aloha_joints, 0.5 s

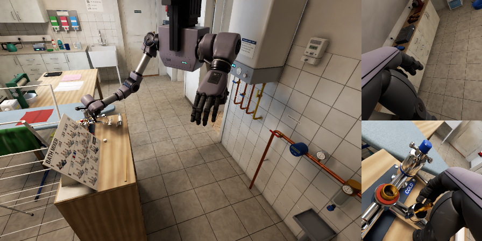R joints 26 14 56 -17 -101 119, 462 -495 90, 2 3 -100, -62 -79 -4, 43, tips 5 15 124, 23 74 126, 5 73 125, -11 40 66, -27 38 59. L joints 57 26 95 27 -115 2, 592 426 530, 0 0 -100, -100 0 0, 96, tips 15 12 123, 26 -105 124, 5 -106 125, -16 -106 122, -40 -102 103. Torso joints 765. Base. Camera 1062 606 831, -72 -41 -57, -51 86 3
[0.994, 0.461, 1.661, 0.477, -1.999, 0.043, 1.00, 0.015, 0.012, 0.123, 0.026, -0.105, 0.124, 0.005, -0.106, 0.125, -0.016, -0.106, 0.122, -0.040, -0.102, 0.103, 0.462, 0.250, 0.981, -0.304, -1.770, 2.072, 0.45, 0.005, 0.015, 0.124, 0.023, 0.074, 0.126, 0.005, 0.073, 0.125, -0.011, 0.040, 0.066, -0.027, 0.038, 0.059, 0.765, 0.000, 0.000, 0.000]

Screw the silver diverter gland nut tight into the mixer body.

[0.994, 0.461, 1.661, 0.478, -1.999, 0.044, 1.00, 0.015, 0.012, 0.123, 0.026, -0.105, 0.124, 0.005, -0.106, 0.125, -0.016, -0.106, 0.122, -0.040, -0.102, 0.103, 0.128, 0.309, 1.415, -0.307, -1.334, 1.278, 0.39, 0.014, 0.020, 0.125, 0.023, 0.073, 0.126, 0.005, 0.073, 0.125, -0.012, 0.040, 0.065, -0.027, 0.038, 0.059, 0.765, 0.000, 0.000, -0.001]
